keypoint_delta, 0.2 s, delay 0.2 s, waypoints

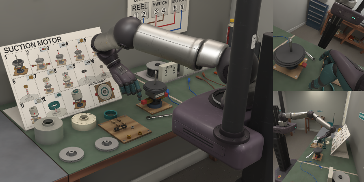R -2 720 1502, 22 96 17, 61 0 -79, 56, tips 15 -4 125, 15 90 124, 6 44 75, -10 40 66, -21 39 59. Base. Camera 808, 1 43 90, 100 -2 0

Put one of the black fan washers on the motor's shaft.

R473512405490507460452507490t501517486i502482483m500499501r500500500l500500499 B500500500
